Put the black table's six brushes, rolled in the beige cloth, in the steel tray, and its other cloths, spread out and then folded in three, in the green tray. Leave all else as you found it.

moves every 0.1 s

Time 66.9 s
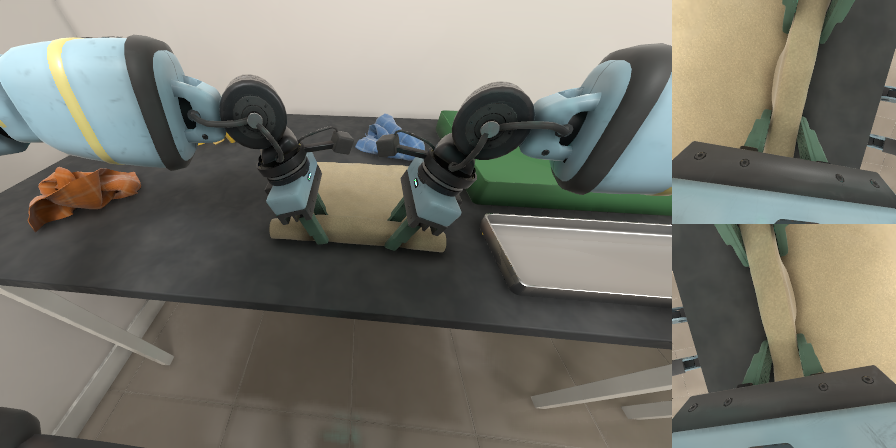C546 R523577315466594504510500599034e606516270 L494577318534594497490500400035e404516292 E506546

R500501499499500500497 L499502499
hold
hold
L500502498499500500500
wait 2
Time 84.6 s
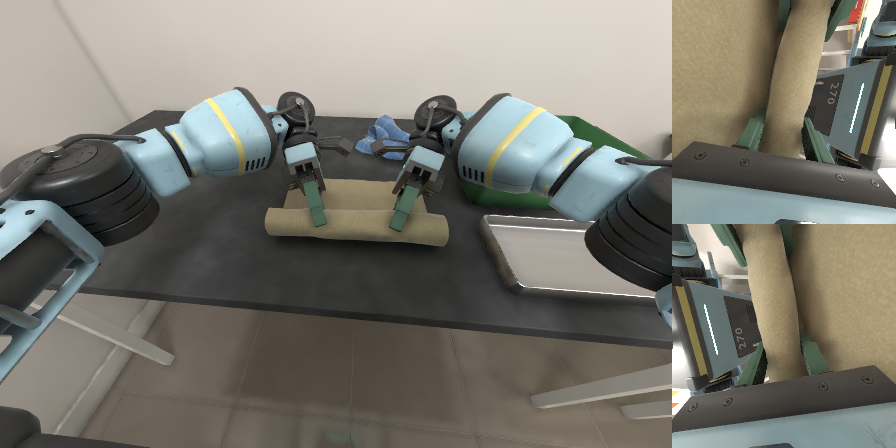C546 R523573313458551425505584554043e582540285 L494571316526551418494416446047e430541302 E506546

R500499500493500500500 L500499500493500501500
R500499500497500500500
L500500500499500500500
hold
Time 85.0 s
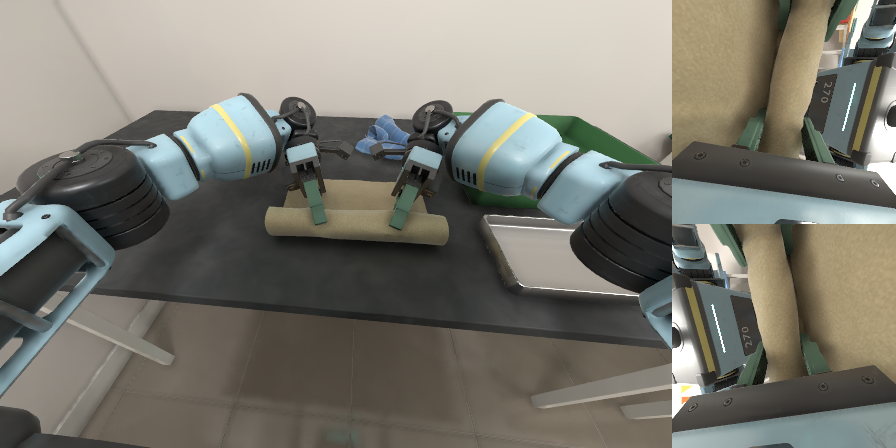C546 R523572313458547423505586550043e579541286 L494571316525547415495413450047e433542302 E506546

hold
R498500497499500500500 L498500497499500500500
R496500493497500500500 L496500493498500500500
R494500488496500500500 L494500488496500501500e486499499
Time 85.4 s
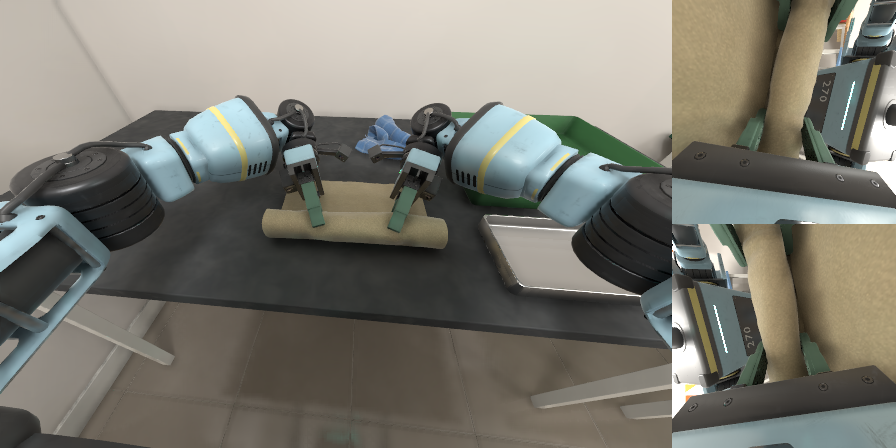C546 R522572311458545421505588548043e580542286 L493571314525545414495412452047e431543302 E506546

R492500486495500501500 L492500486495500501500
R491500486494501501500 L492500486495500501500
R492499487494500500500 L492499487494500500500
R492497489494500500500 L492498489493500500500
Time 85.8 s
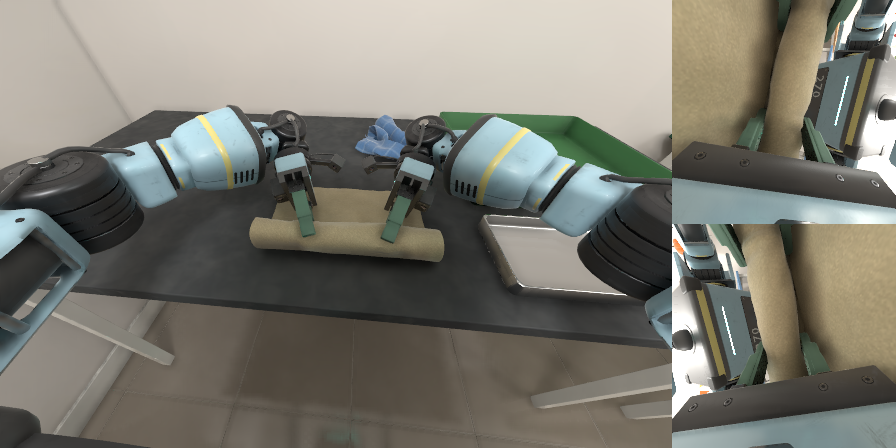C546 R518572305457538418505592540043e583544285 L489571308525538411495408460047e424544301 E506546

R493496491493500501500 L493497491493500501500
R494495492492500501500 L494496492492500501500
R494494493491500501500 L494495493491500501500
R494494493491500501500 L494494494491500501500
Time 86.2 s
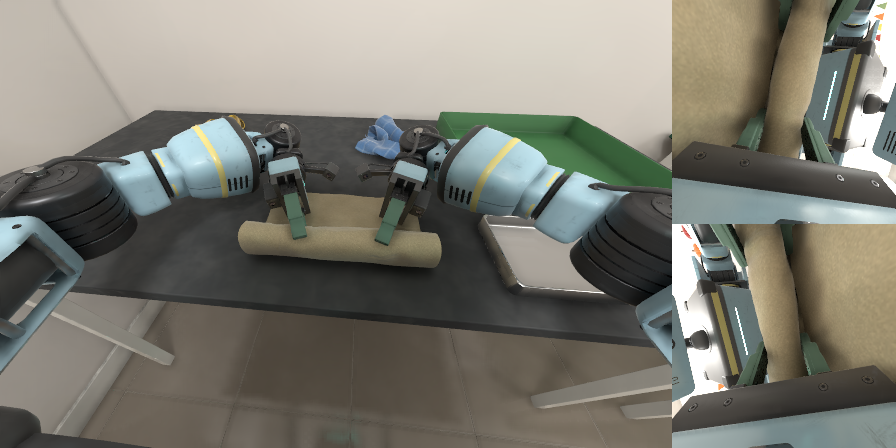C546 R516570302456529415504595530043e582547285 L487569305525528407497405470047e420546300 E506546

R495494494492500501500 L495495494492500501500
R496495496494499501500 L496496496494500501500
R497496498496499501500 L498497498
R499498499 L499498499499500500500
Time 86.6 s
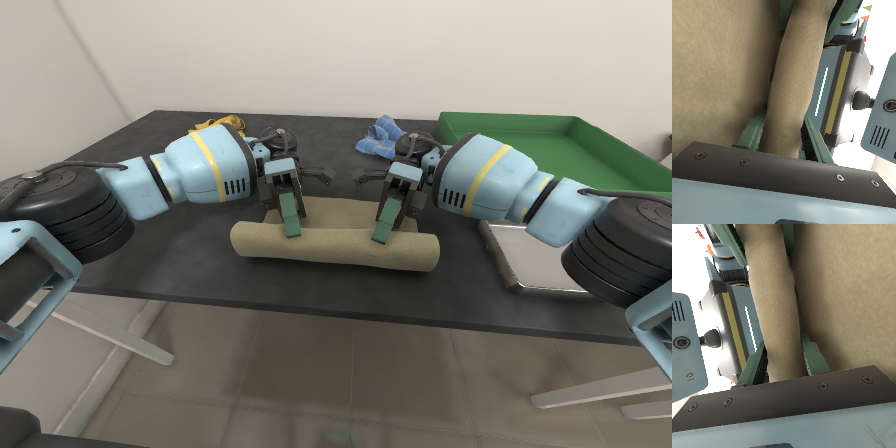C546 R514568300457520412502598521043e581549285 L485567303524520405498402479047e419548300 E506546

L500499499499500500500
hold
R500500500
R500500500500501500510 L500500500500500500510
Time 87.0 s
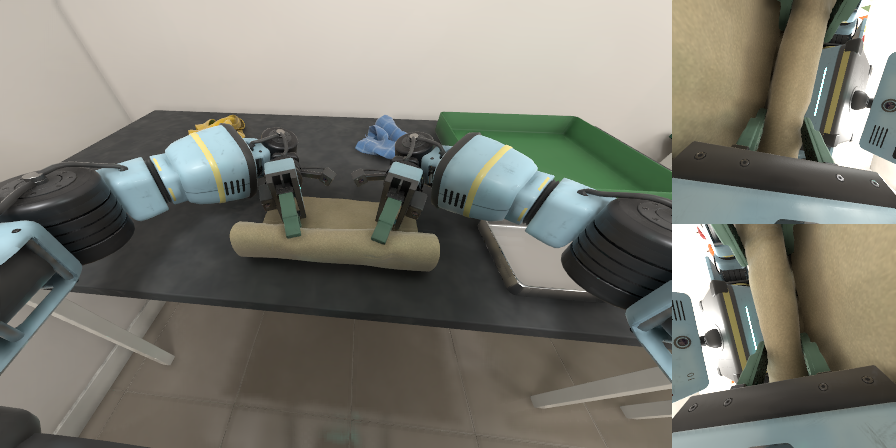C546 R514568300457519412502598521043e581549285 L485567303524519405498402480048e418548300 E506546

hold
R500500499 L500500499
hold
hold
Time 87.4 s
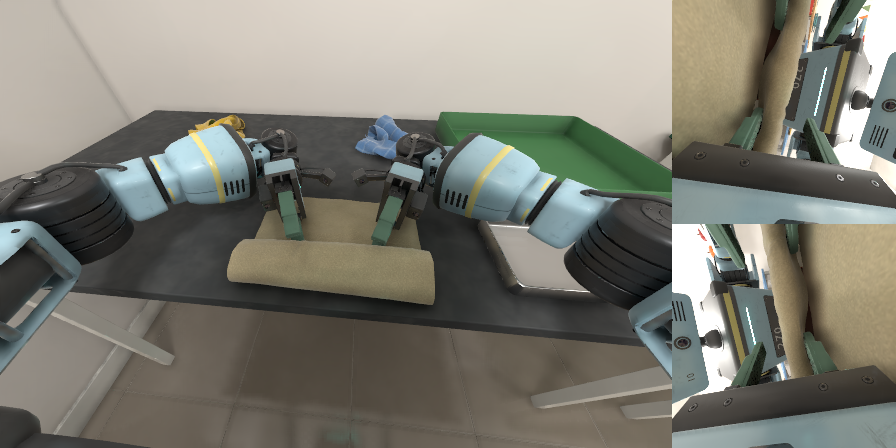C546 R514568300456519412502598521053e582549285 L485567303524519405498402480057e418548300 E506546

R503500500e502496500 L498501501
R506501499 L494501501
R509500499 L490500501
R513500499 L487500501
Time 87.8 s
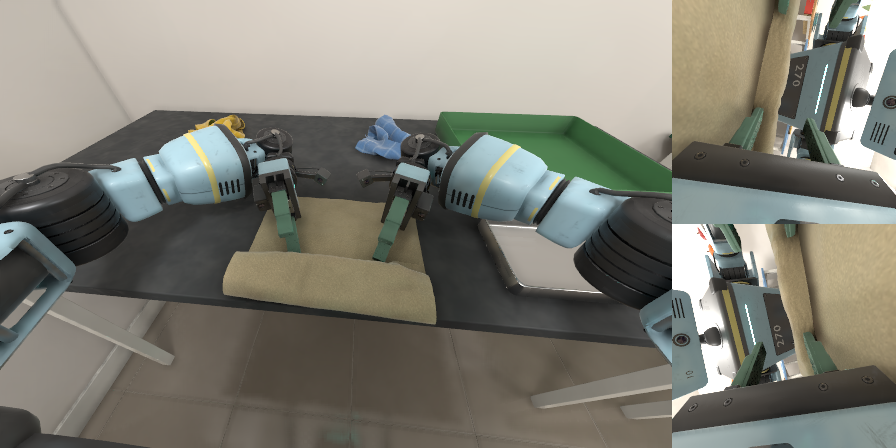C546 R517568299456519412502598520053e584548285 L482567303524519405498402480057e417548300 E506546

R516500498501500500500 L485500501501500500500e489494498
R517501498 L483500501e488487498
R517500499 L483500501e490482498
R515500498 L484501502e493481498
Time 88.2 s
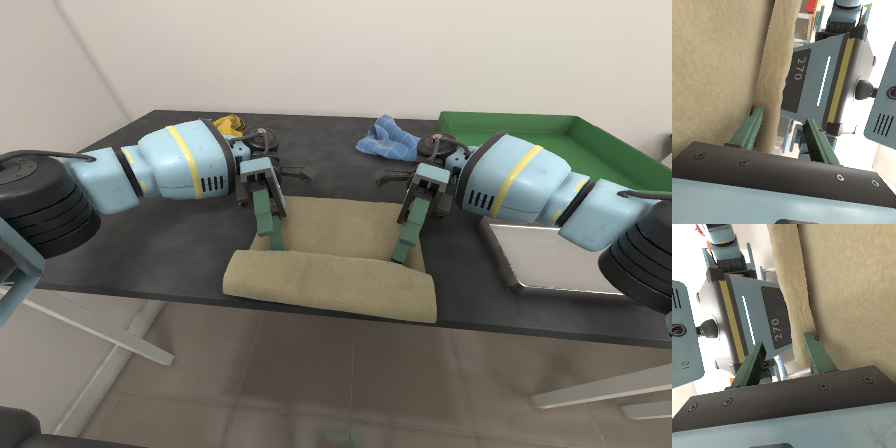C546 R524568299456520413502598521053e589547283 L474567304525520405498402479057e412543299 E506546

R513500498501499500500 L487500502501500500500e495483498
R510501499502499500505 L491500501502500500504e497487499
R506500502503500499500 L494499503504500500500e498490499
R504498505506500499506 L497499506507500499504
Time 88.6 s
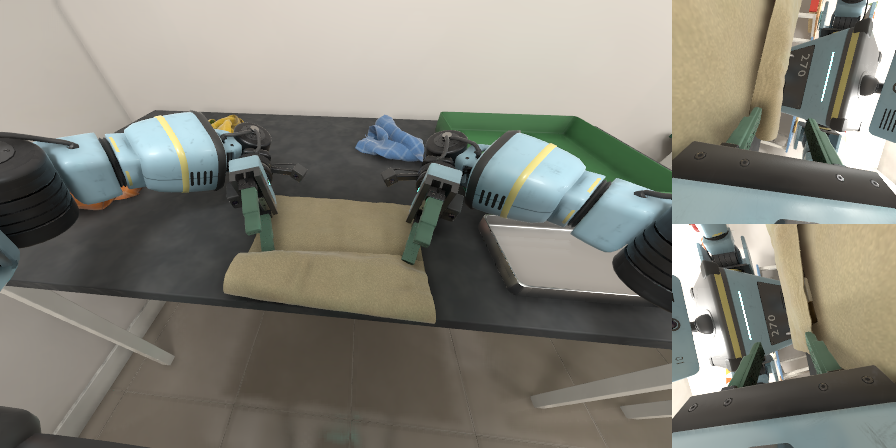C546 R528568299457524413503597525064e592547282 L471567305525524406498403474065e410537298 E506546

R503496508511500499500 L498496509511500499500
R503495509514500499505 L499495510513500499505
R502494508515500499500 L500494509515500499500
R501493507516500498503 L500493507516500498500
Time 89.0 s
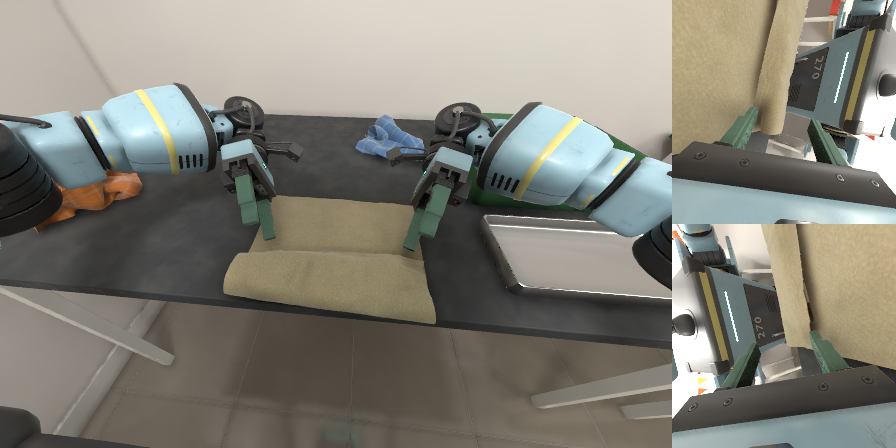C546 R529566303457542420504589545073e593541281 L471565309526542413495411455070e409532297 E506546

R500491505516500498500 L501491505517500498500
R498490503516500498500 L502490503516500499505
R496489503517500499500e508478494 L504488502516500499500e492479493
R496487503517500499505 L505487502517500498500e493478493
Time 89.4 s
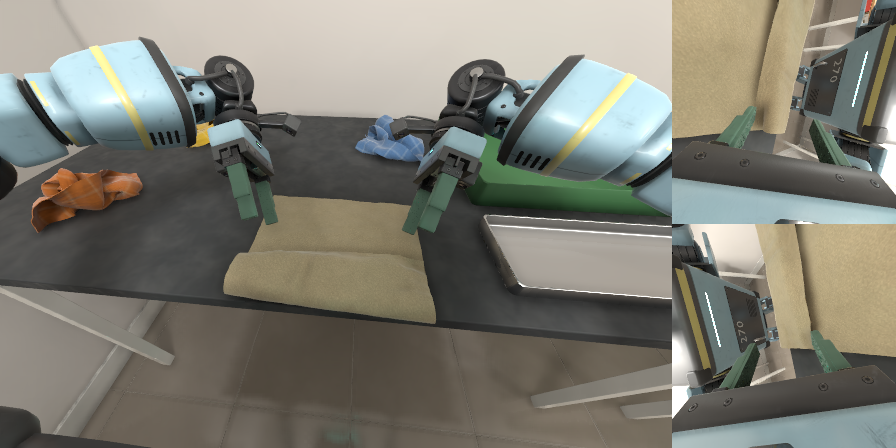C546 R528561304459562434506575566077e596533279 L472560310527562426493425434075e405524295 E506546

R495487503517501498500 L506487502518500498500
R494489503518501498500 L507488503518500498505
R494491503517500498500 L507491503517500499500
R494495503516500498503 L506495502517500499500
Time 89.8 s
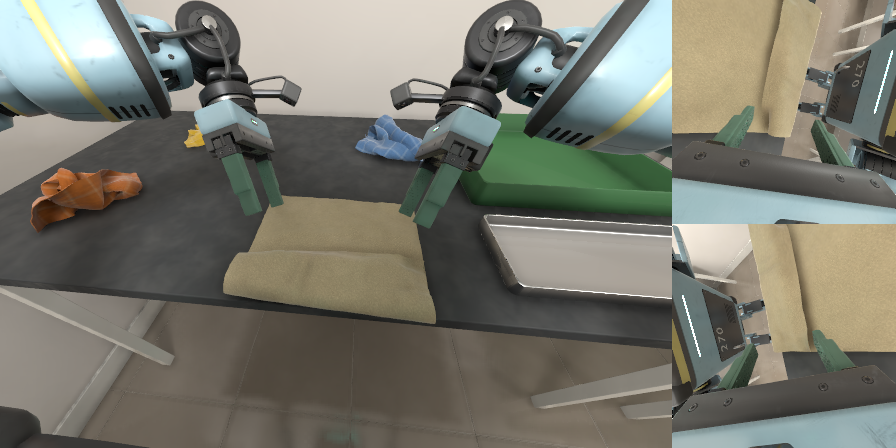C546 R526556306461579452509555583081e599525277 L475556311528579445491445417080e402516291 E506546

R494499503517500498500 L506499502517500498500
R495502502517500499500 L506501501517500498500
R494503500518500499500 L506503499518500498500e487497492
R494504499519500498500 L506504497518500498503e485501492
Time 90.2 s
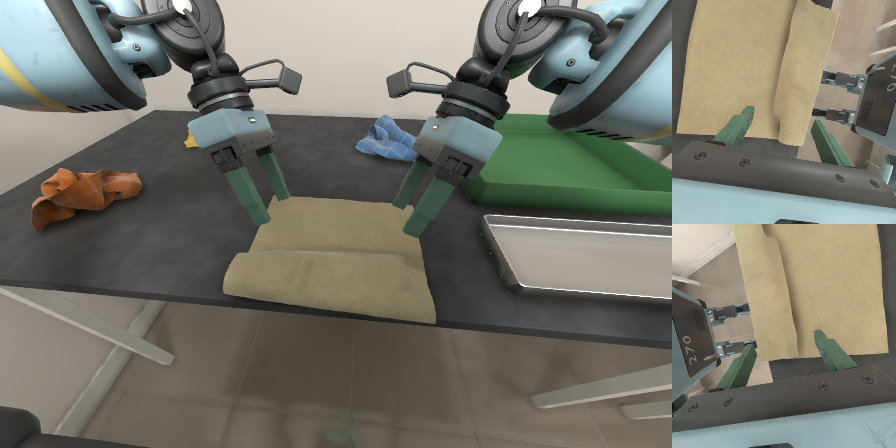C546 R523557306463590476510530595080e603521273 L477557311531590468490470405081e397513287 E506546

R494504498519500498500 L505504496518500498500e485502492
R494505496518500498503 L505503495518500498500e486504493
R494504496517500498500 L506503495518500498500e488502493
R494503496516500499500 L505503495516500498500e489504494
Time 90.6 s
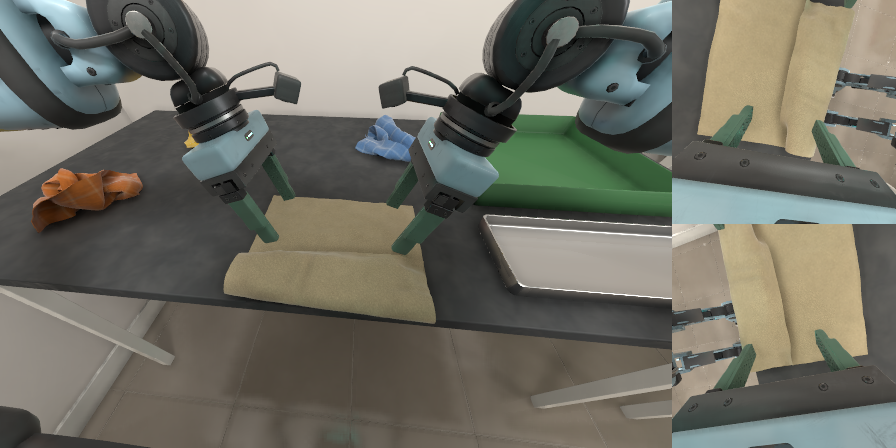C546 R520559305466594501510503599083e607517270 L480559309534594494489497401083e391515284 E506546

R495503496514501499500 L504502495514500499500
R496503496511501499500 L503502495511499499500
R497501497508500499500e501492496 L502501497508500499500
R499501498505500499500 L501502498505500500500e498503500
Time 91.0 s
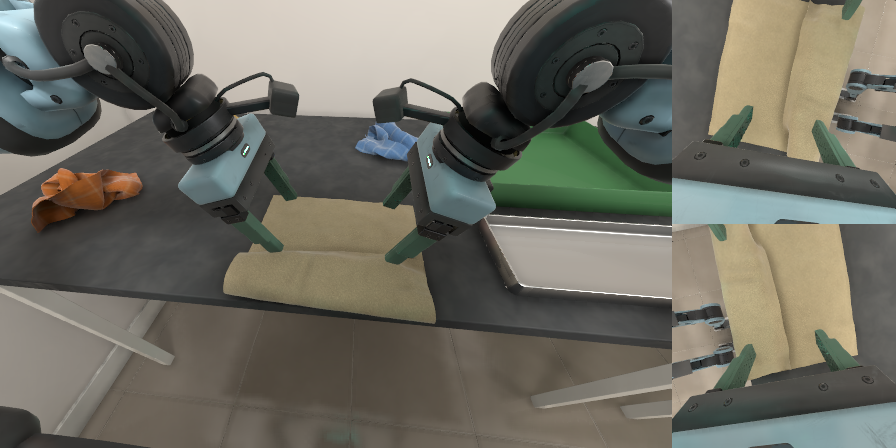C546 R518560303467593516511487599083e608514267 L481559307535593508489513401083e388515282 E506546

L501501499502500500500e500505502
hold
hold
R499500500
R499500500500500500508 L500501499500500500508
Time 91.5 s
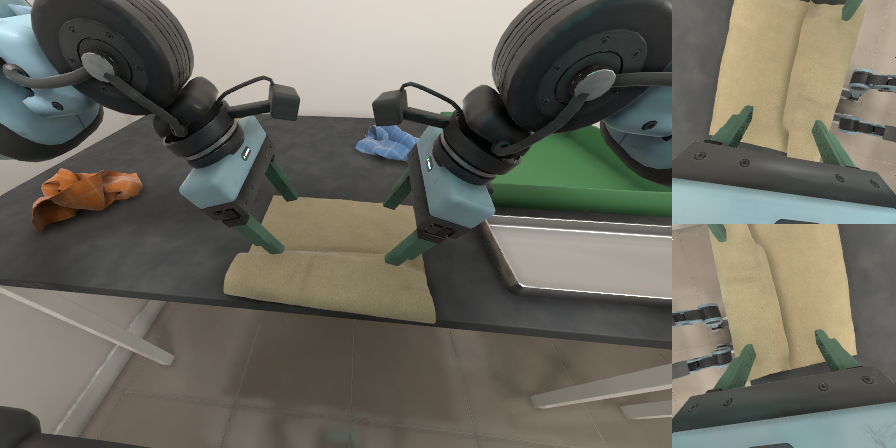C546 R518560303467593517511486598083e608514267 L481559307535593509489514402083e388516283 E506546

R498502497499500500500 L500503497499500500500
R496505493497500500514 L500505493497500500509
R493509488496500500500 L501508488495500501500
R490512485495500501506 L501511485495500501506
